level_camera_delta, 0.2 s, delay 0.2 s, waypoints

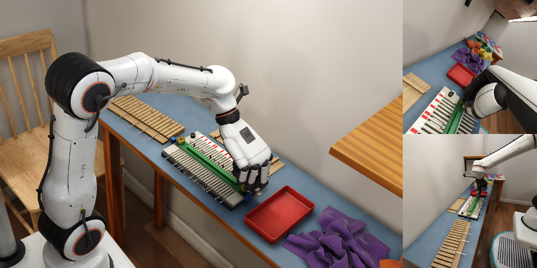R 199 868 892, 0 100 1, 73 0 -68, 9, tips 21 51 177, 34 82 178, 9 83 179, -14 57 94, -30 55 85. Base. Camera 936, 5 62 78, 100 -8 0

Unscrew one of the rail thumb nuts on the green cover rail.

R501501501499604501499t500500500i500499500m500499500r500500500l501500499 B500500500
